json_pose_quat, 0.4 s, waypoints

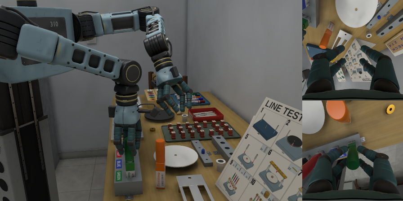R 464 -46 136, 0 0 -100, 30 -95 0, 20, tips 19 -18 131, 19 18 131, -19 18 131, -19 -18 131. L 545 124 216, 46 -21 -86, 42 91 0, 36, tips 19 26 131, 19 -26 131, -19 -26 131, -19 26 131. Base. Camera 865 -627 487, -47 84 -29, 88 48 -2
{"right": {"position": [0.464, -0.046, 0.136], "rotation": [0.000, 0.988, 0.152, 0.001], "gripper": 0.020, "thumb": [0.019, -0.018, 0.131], "index": [0.019, 0.018, 0.131], "middle": [-0.019, 0.018, 0.131], "ring": [-0.019, -0.018, 0.131]}, "left": {"position": [0.545, 0.124, 0.216], "rotation": [0.256, 0.209, 0.942, -0.055], "gripper": 0.036, "thumb": [0.019, 0.026, 0.131], "index": [0.019, -0.026, 0.131], "middle": [-0.019, -0.026, 0.131], "ring": [-0.019, 0.026, 0.131]}, "base": [0.000, 0.000, 0.000]}

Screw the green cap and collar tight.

{"right": {"position": [0.464, -0.046, 0.135], "rotation": [-0.002, 0.763, 0.647, 0.003], "index": [0.019, 0.019, 0.131]}}
